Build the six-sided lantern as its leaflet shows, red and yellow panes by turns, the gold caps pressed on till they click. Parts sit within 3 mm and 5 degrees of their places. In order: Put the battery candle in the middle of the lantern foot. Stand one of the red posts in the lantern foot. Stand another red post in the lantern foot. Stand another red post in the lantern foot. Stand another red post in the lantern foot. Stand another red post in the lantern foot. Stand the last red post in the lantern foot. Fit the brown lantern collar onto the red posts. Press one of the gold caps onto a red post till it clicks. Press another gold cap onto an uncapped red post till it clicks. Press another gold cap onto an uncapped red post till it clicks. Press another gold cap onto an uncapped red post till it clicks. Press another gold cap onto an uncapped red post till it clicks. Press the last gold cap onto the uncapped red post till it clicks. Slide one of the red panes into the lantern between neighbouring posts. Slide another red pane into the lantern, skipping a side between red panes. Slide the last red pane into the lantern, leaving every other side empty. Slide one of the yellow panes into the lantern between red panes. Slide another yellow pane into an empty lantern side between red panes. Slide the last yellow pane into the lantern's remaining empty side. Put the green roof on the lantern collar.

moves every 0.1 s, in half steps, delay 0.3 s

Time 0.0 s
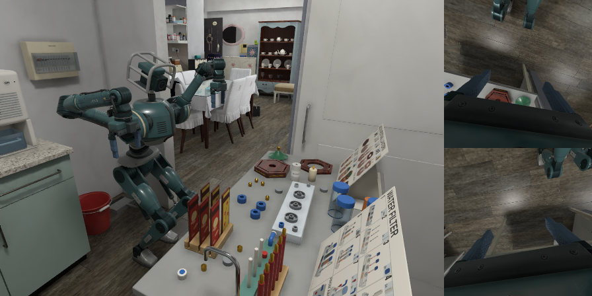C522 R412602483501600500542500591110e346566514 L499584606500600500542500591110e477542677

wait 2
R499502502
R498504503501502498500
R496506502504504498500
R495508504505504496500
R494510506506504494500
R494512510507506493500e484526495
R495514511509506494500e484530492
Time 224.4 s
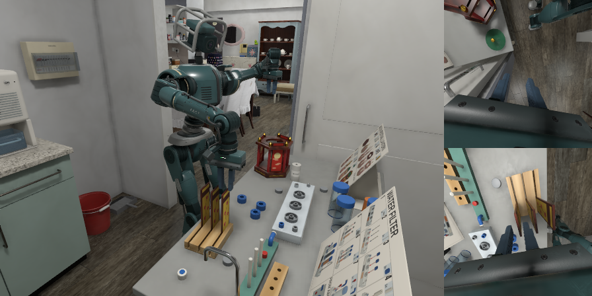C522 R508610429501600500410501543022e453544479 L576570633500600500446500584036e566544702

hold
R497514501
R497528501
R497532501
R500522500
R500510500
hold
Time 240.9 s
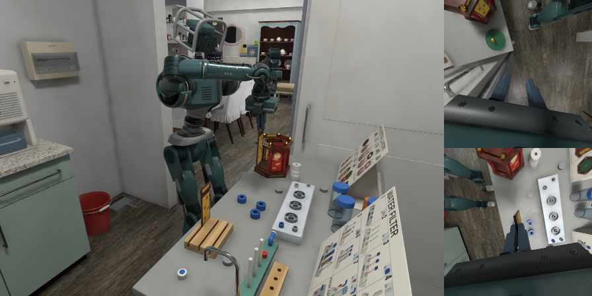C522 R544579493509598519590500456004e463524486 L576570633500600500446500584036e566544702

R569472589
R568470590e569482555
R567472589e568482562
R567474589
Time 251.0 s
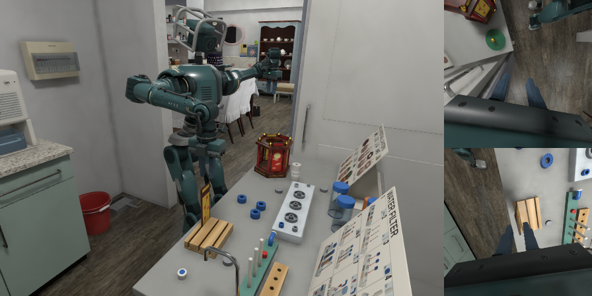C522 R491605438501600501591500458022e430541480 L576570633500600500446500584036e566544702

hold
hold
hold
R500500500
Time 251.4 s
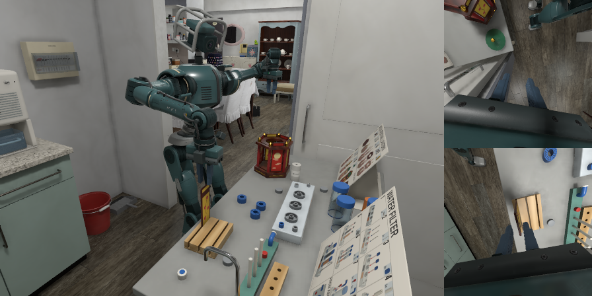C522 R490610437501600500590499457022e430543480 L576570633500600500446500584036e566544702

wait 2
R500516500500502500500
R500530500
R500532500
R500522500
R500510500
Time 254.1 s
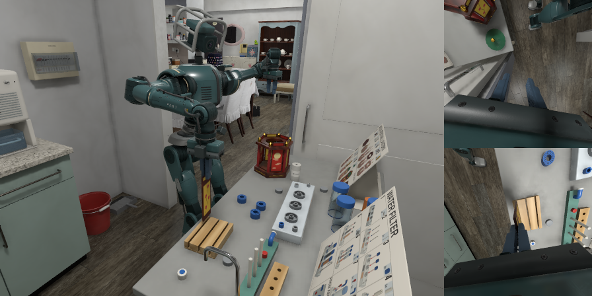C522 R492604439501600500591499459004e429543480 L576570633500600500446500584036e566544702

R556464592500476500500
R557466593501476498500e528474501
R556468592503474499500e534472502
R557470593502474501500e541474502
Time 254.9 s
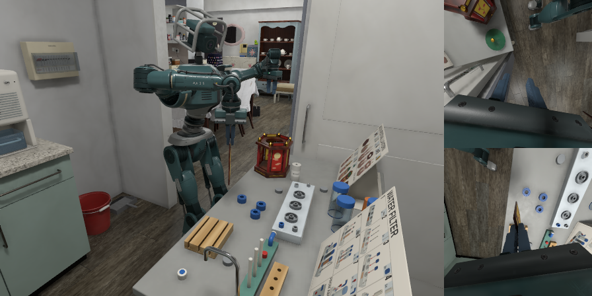C522 R513588474500600500600500493004e437533481 L576570633500600500446500584036e566544702

R557472593501474498500
R557472593500474500500
R557472593500476500500e571470526
R557472593500476500500e574470533
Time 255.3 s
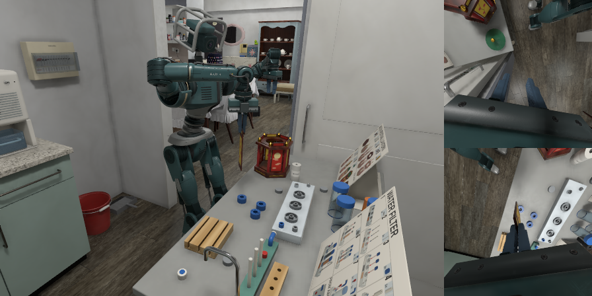C522 R525582494501600500599499510004e449527483 L576570633500600500446500584036e566544702

R557472593501476498500e575474535
R555472594503476499500e574478540
R556474592500476500500
R557476593500474500500
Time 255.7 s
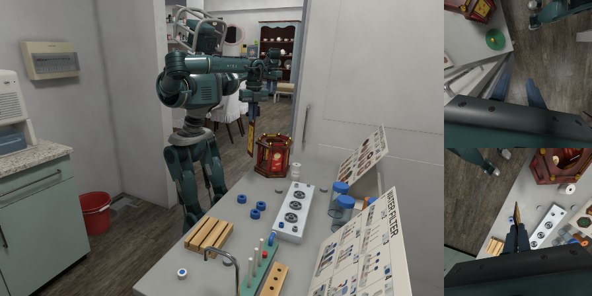C522 R537576513500600499596500528004e464521488 L576570633500600500446500584036e566544702

R557478593500476500500
R553482585501478498500
R540492568501482498500e549494545
R528504549501486498500e534496533
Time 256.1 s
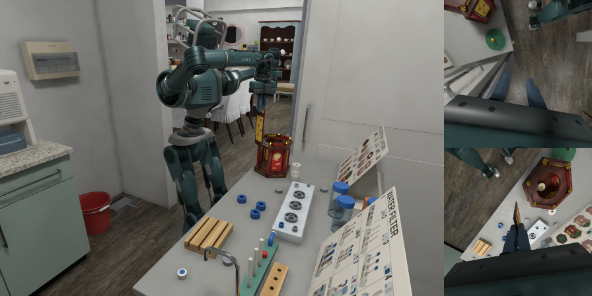C522 R549571532500600500589500545004e480517497 L576570633500600500446500584036e566544702

R516516524
R506526509
R500522500500500500500
R498512499
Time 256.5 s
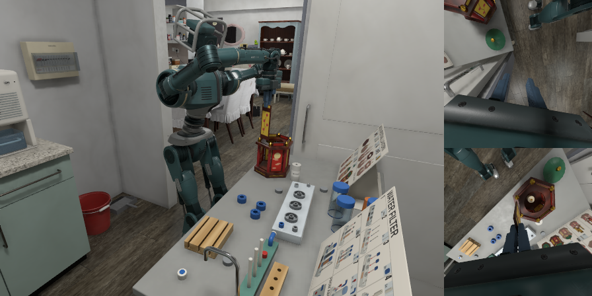C522 R557570545501600500583499555004e491516507 L576570633500600500446500584036e566544702

R500504500
hold
hold
hold
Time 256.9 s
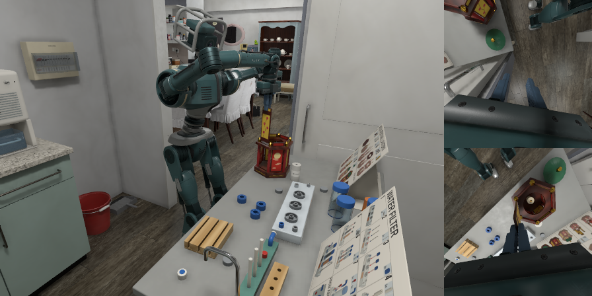C522 R557574546501600500583499555004e493518507 L576570633500600500446500584036e566544702

hold
R500506500
R500512500
R498520499
R498522499
R500516500
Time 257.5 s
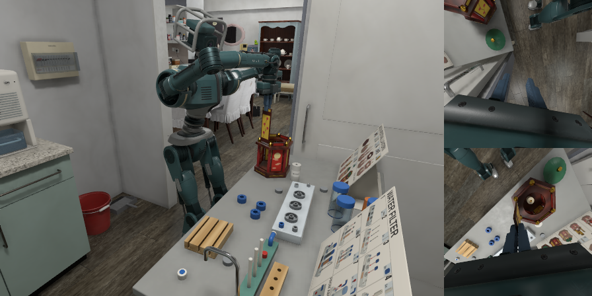C522 R557574546501600500583499555004e493518507 L576570633500600500446500584036e566544702

hold
R500500500
hold
R500502500
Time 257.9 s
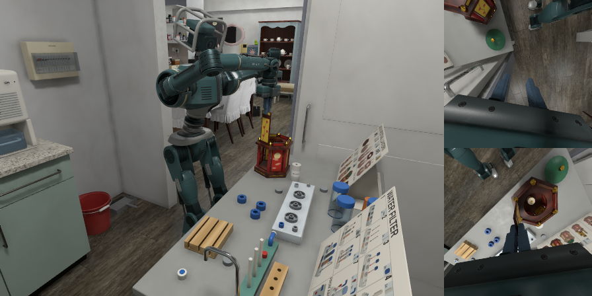C522 R557578546501600500583499555004e493520506 L576570633500600500446500584036e566544702

R500518500
R500542500
R500568500
R501586498e513534494
R500596500e515538495
R500592500e514536497
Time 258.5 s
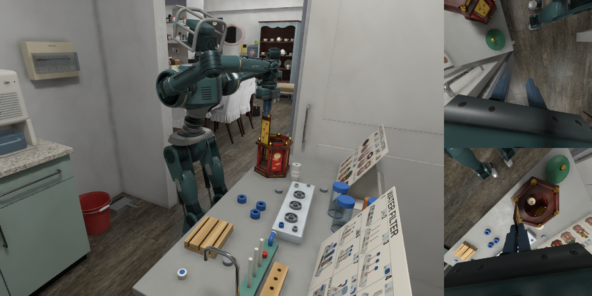C522 R557582546501600500583499555004e494522505 L576570633500600500446500584036e566544702

R499580502
R500560500
R500544500
R500536500
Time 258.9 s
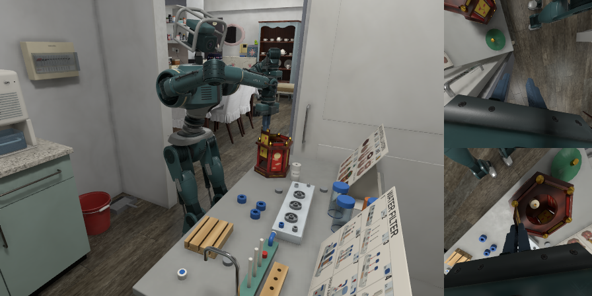C522 R557601545500600500584500555004e497529504 L576570633500600500446500584036e566544702

R500530500
R500526500
R500514500
hold
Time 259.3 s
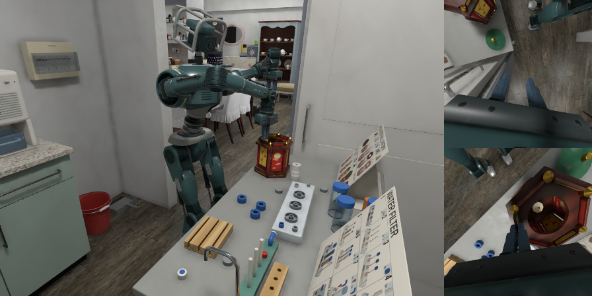C522 R557611546501600500584499555004e498535504 L576570633500600500446500584036e566544702

hold
hold
R500502500500500500518
hold
hold
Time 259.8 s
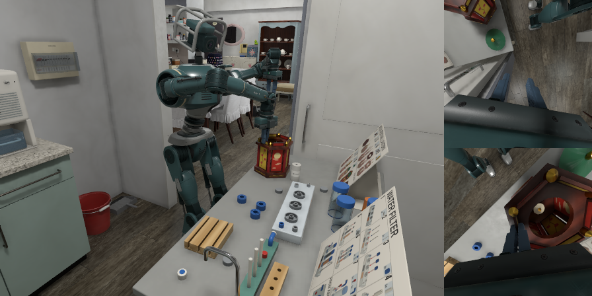C522 R557614546501600500584500555004e499537504 L576570633500600500446500584036e566544702

hold
R500496500 L501502498
R500482500 L502518489501504498500
R499468497 L506538480503508495500
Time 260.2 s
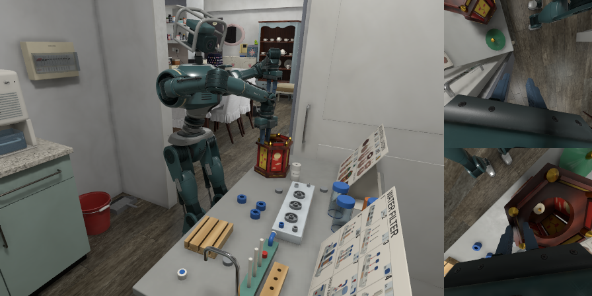C522 R557615545501600500584500555022e499537504 L576570633500600500446500584036e566544702

R493462489 L510562466506514490500
R482466477 L513580454507518488500
R466472457e458478469 L514592447507520485500
R451476439e441478455 L516598444505522484500e533486452
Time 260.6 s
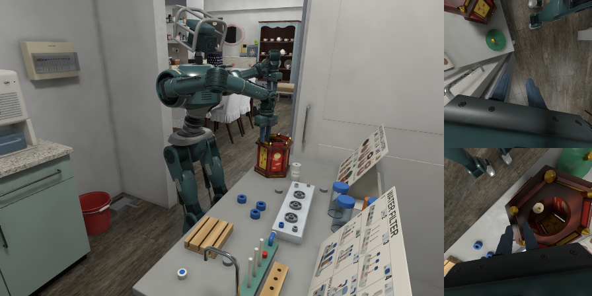C522 R557611545501600500584499555022e498535504 L577574631502600501448500586036e567544702

R440482427e426484449 L515598443505522484500
R434486421e419490449 L515596443506522483500
R432488417 L516600441505522482500
R434490418 L517600442503522483500
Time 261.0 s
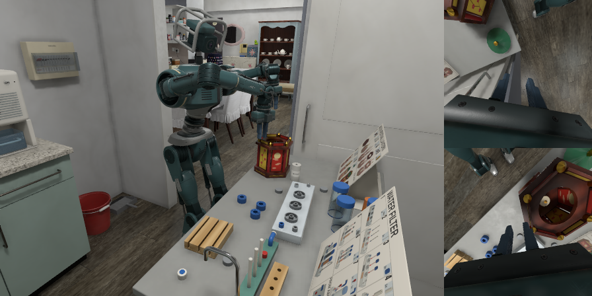C522 R551605537501600500584499555022e490531498 L580592621511599505461499592036e573542694

R438494423 L517598442503522483500
R443498429 L517596442502522482500
R456506446 L515590446501520484500
R472512466e466504490 L513578454500516486500e520528427
